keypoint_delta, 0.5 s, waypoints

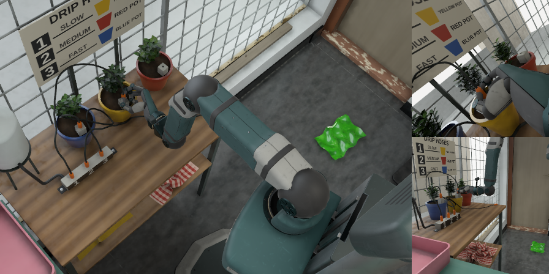R -124 1336 831, -97 15 18, 18 -4 98, 0, tips 17 36 105, 19 57 108, 5 40 64. Camera 1487, 11 88 46, 99 -12 0

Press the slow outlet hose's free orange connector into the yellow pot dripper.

R499510500500499500500500500t504521487i504480486m500500500
